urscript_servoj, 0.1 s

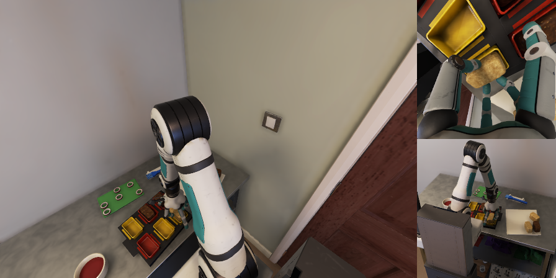R joints 12 24 134 0 22 72, 420 -74 68, 0 0 -100, 12 -99 0, 43, tips 0 -30 147, 93 -30 143, 17 23 146, -17 24 147, -94 -30 143. Torso joints 727. Base. Camera 2 125 866, 55 -56 -62, -71 -70 0
servoj([0.2028, 0.4202, 2.3410, -0.0063, 0.3778, 1.2500])
rq_move(186)
set_thumb([0.000, -0.030, 0.147])
set_index([0.093, -0.030, 0.143])
set_middle([0.017, 0.023, 0.146])
set_ring([-0.017, 0.024, 0.147])
set_little([-0.094, -0.030, 0.143])
set_torso([0.727])
set_base([0.000, 0.000, 0.0000])

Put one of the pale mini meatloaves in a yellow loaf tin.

servoj([0.2036, 0.4515, 2.3371, -0.0066, 0.3479, 1.2500])
rq_move(210)
set_thumb([0.000, -0.023, 0.144])
set_index([0.094, -0.031, 0.143])
set_middle([0.014, 0.020, 0.145])
set_ring([-0.014, 0.019, 0.145])
set_base([0.000, 0.000, -0.0001])
